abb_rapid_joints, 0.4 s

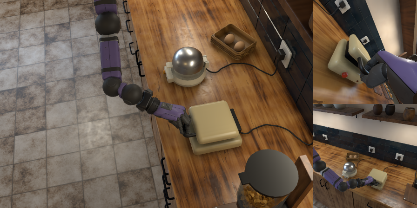R joints 6 34 44 -60 -19 -30, 615 186 82, 42 32 -85, 23 87 44, 0, tips 15 42 121, 21 52 120, 4 56 122, -13 66 120, -28 52 107. Torso joints 454. Camera 1306 3 1213, -59 7 -81, 19 98 -5
MoveAbsJ [5.7,33.7,44.0,-59.9,-18.6,-30.3], vmax, fine, tool0;
g_MoveTo 0.0;
Set_thumb [15.1,42.2,120.5];
Set_index [20.8,52.2,120.2];
Set_middle [3.7,55.8,122.4];
Set_ring [-12.8,66.0,119.7];
Set_little [-27.7,51.6,106.5];
Set_torso [453.7];

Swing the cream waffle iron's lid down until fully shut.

MoveAbsJ [5.8,34.0,43.4,-59.5,-18.5,-30.6], vmax, fine, tool0;
g_MoveTo 5.1;
Set_thumb [15.1,37.4,121.2];
Set_index [21.4,59.0,121.6];
Set_middle [3.7,60.4,122.8];
Set_ring [-12.7,70.0,119.9];
Set_little [-27.7,55.6,107.6];
